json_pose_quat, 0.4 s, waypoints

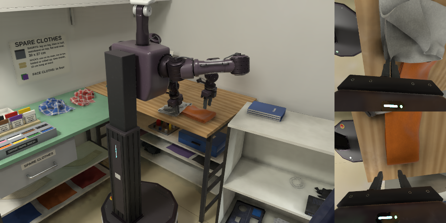R 414 -210 933, 9 11 -99, 100 1 9, 42. L 368 -10 836, 24 -3 -97, 97 1 24, 3. Base. Camera -988 -1050 1661, 69 58 -43, 65 -76 2
{"right": {"position": [0.414, -0.210, 0.933], "rotation": [0.006, -0.700, -0.711, -0.068], "gripper": 0.042}, "left": {"position": [0.368, -0.010, 0.836], "rotation": [0.099, 0.700, 0.703, 0.075], "gripper": 0.003}, "base": [0.000, 0.000, 0.000]}

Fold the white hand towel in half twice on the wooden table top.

{"left": {"position": [0.363, -0.009, 0.835], "gripper": 0.018}}
